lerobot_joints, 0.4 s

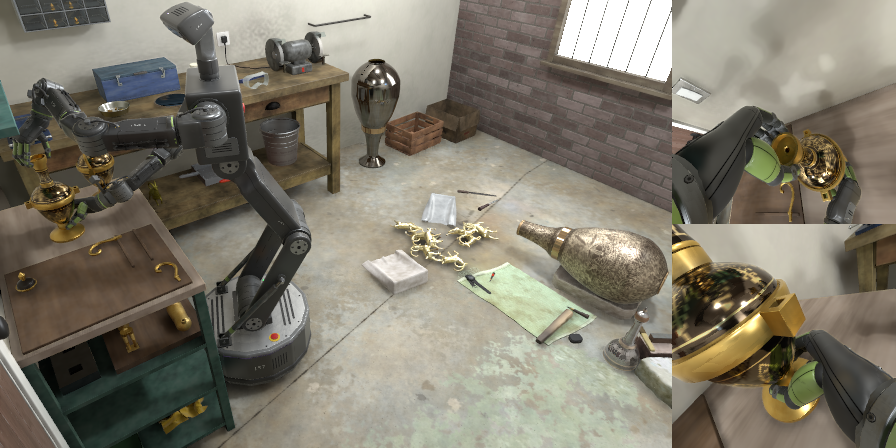R joints 33 11 -65 75 -35 -52 156, 600 14 841, 65 61 -45, 68 -73 0, 34, tips 16 20 124, 24 68 125, 7 69 125, -10 43 56, -22 42 51. L joints 90 1 -76 64 45 -106 90, 602 15 1099, 0 0 -100, -79 -62 0, 51, tips 15 -13 125, 21 -79 126, 4 -80 125, -12 -76 122, -28 -90 109. Torso joints 473. Base. Camera -20 1547 1785, -19 -79 -58, -97 24 0
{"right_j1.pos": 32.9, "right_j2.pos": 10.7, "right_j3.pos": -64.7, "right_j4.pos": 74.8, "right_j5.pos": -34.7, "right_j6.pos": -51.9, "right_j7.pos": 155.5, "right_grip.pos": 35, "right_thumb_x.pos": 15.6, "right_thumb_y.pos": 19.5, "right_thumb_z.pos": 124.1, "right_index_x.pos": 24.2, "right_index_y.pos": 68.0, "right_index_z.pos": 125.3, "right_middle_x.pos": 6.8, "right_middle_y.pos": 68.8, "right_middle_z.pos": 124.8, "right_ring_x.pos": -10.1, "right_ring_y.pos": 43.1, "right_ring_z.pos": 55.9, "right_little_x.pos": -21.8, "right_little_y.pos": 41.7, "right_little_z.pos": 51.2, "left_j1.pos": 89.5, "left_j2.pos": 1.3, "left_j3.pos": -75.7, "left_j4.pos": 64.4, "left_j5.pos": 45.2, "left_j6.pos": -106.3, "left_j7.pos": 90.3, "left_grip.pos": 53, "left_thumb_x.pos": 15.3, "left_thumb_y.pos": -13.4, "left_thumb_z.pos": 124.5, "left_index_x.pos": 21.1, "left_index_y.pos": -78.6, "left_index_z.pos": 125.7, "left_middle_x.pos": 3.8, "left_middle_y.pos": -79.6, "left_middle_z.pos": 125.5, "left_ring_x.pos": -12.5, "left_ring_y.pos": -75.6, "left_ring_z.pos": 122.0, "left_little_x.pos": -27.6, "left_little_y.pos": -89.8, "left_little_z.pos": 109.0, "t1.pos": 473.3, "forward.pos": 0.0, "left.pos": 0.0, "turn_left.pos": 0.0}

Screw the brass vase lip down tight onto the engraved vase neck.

{"right_j1.pos": 33.0, "right_j2.pos": 10.8, "right_j3.pos": -64.7, "right_j4.pos": 74.9, "right_j5.pos": -33.7, "right_j6.pos": -52.2, "right_j7.pos": 154.9, "right_grip.pos": 20, "right_thumb_x.pos": 19.5, "right_thumb_y.pos": 62.9, "right_thumb_z.pos": 106.3, "right_index_x.pos": 20.5, "right_index_y.pos": 43.8, "right_index_z.pos": 116.3, "right_middle_x.pos": 5.6, "right_middle_y.pos": 48.7, "right_middle_z.pos": 115.8, "right_ring_x.pos": -10.2, "right_ring_y.pos": 43.4, "right_ring_z.pos": 55.6, "right_little_x.pos": -21.4, "right_little_y.pos": 41.7, "right_little_z.pos": 51.3, "left_j1.pos": 88.2, "left_j2.pos": 16.2, "left_j3.pos": -74.4, "left_j4.pos": 79.9, "left_j5.pos": 56.2, "left_j6.pos": -81.9, "left_j7.pos": 52.3, "left_grip.pos": 33, "left_thumb_x.pos": 16.6, "left_thumb_y.pos": -43.4, "left_thumb_z.pos": 117.5, "left_index_x.pos": 20.1, "left_index_y.pos": -62.1, "left_index_z.pos": 122.7, "left_middle_x.pos": 4.6, "left_middle_y.pos": -68.5, "left_middle_z.pos": 123.4, "left_ring_x.pos": -12.5, "left_ring_y.pos": -72.1, "left_ring_z.pos": 121.9, "left_little_x.pos": -27.7, "left_little_y.pos": -89.2, "left_little_z.pos": 108.9, "t1.pos": 469.0, "forward.pos": 0.0, "left.pos": -0.2, "turn_left.pos": 0.0}
